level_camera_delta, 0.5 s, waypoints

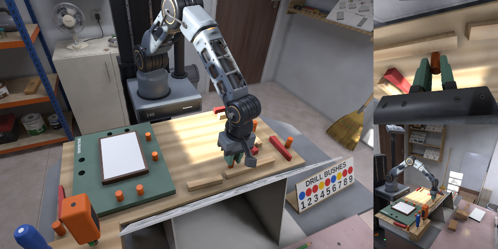R 153 515 465, 0 100 0, -94 0 -35, 19. Base. Camera 1420, 1 63 78, 100 -1 0

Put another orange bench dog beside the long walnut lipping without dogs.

R497481499500500500493 B500500500
